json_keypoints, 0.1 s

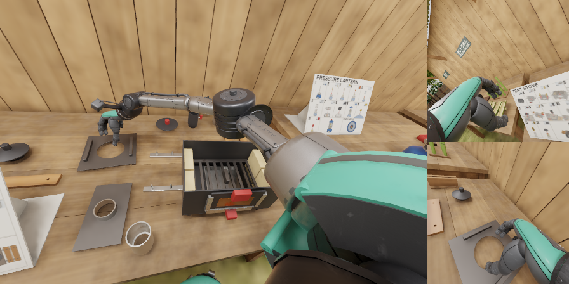R 734 -119 81, -7 33 -94, 98 18 -1, 67, tips 15 6 124, 24 87 125, 7 88 125, -10 40 66, -21 39 60. L 481 436 426, 47 -1 -88, -88 0 -47, 47, tips 15 -16 124, 24 -77 125, 6 -77 126, -10 -40 66, -22 -39 59. Base. Head -43 32. Camera 175 -61 533, 47 -58 -66, -66 -73 17
{"right": {"points": [742.4, -158.9, 194.3, 691.1, -127.3, 81.8, 776.3, -111.6, 80.8], "thumb": [15.2, 5.8, 124.5], "index": [23.6, 87.2, 125.4], "middle": [6.7, 87.6, 125.3], "ring": [-9.7, 40.2, 66.0], "little": [-21.3, 39.1, 59.8]}, "left": {"points": [424.5, 437.7, 531.3, 451.9, 436.3, 409.8, 510.6, 436.5, 441.3], "thumb": [15.0, -15.8, 124.5], "index": [24.0, -77.3, 125.5], "middle": [6.1, -77.4, 125.6], "ring": [-9.7, -40.0, 65.9], "little": [-21.7, -39.1, 59.3]}, "base": [0.0, 0.0, 0.000], "head": [-0.750, 0.551]}

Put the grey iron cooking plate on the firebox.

{"right": {"points": [742.6, -158.8, 191.8, 694.8, -126.6, 79.3, 773.0, -112.2, 78.3], "thumb": [15.2, 10.8, 124.5], "index": [23.6, 81.2, 125.4], "middle": [6.7, 81.6, 125.3], "ring": [-9.7, 40.2, 65.5], "little": [-20.7, 39.2, 59.3]}, "left": {"points": [424.7, 437.6, 531.3, 451.9, 436.3, 409.7, 510.8, 436.5, 441.3], "thumb": [14.9, -15.9, 124.5], "index": [24.0, -78.0, 125.5], "middle": [6.0, -78.1, 125.6], "ring": [-9.7, -40.1, 66.0], "little": [-21.5, -39.1, 59.3]}, "base": [0.3, 0.0, 0.000]}
